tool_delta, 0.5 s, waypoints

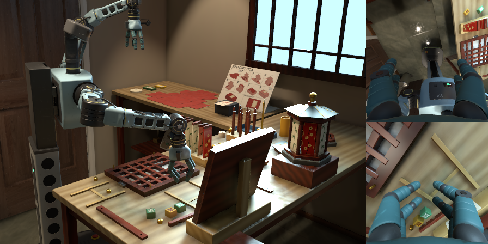R 9 686 1441, 12 99 0, 99 -12 -8, 22, tips 18 -20 131, 19 19 131, -19 19 131, -19 -19 131. L -247 262 2107, 0 100 0, 45 0 -90, 112, tips 19 66 131, 19 -66 131, -19 -66 131, -19 66 131. Base. Camera 765, 0 30 95, 100 -2 0

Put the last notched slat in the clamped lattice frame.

R395575510487485579501t500500500i500500500m500500500r500500500 L499500499 B500500500
